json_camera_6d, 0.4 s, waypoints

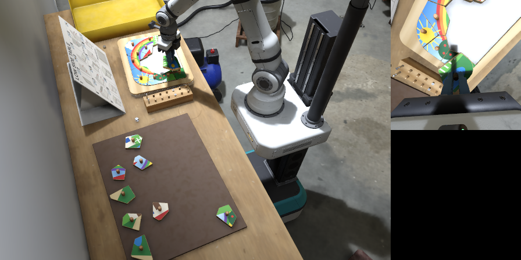R -108 -314 1585, 1 60 80, 50 -69 52, 11. Base. Camera 2078, -1 -60 -80
{"arm": {"position": [-0.108, -0.314, 1.585], "rotation": [-0.867, -0.392, 0.308, 0.498, -0.695, 0.519], "gripper": 0.011}, "base": [0.000, 0.000, 0.000]}

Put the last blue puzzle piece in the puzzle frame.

{"arm": {"position": [-0.135, -0.433, 1.674], "rotation": [-0.862, -0.402, 0.310, 0.507, -0.696, 0.508], "gripper": 0.000}, "base": [0.000, 0.000, 0.000]}
